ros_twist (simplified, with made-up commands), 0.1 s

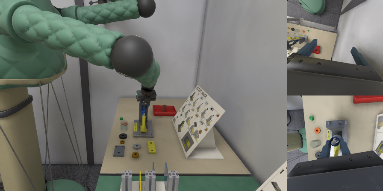R 624 76 152, -8 38 -92, 98 21 0, 30. L 302 577 641, 0 0 -100, 0 100 0, 110. Base. Camera 586 -992 602, 3 94 -33, 100 -2 3

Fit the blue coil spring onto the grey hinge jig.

right_twist: {linear: {x: -0.003, y: 0.002, z: -0.052}, angular: {x: 0.00, y: 0.00, z: 0.00}}
right_gripper: {position: 0.000}
left_twist: {linear: {x: -0.003, y: 0.004, z: -0.001}, angular: {x: 0.00, y: 0.00, z: 0.00}}
left_gripper: {position: 0.110}
cmd_vel: {linear: {x: 0.000, y: 0.000}, angular: {z: 0.00}}
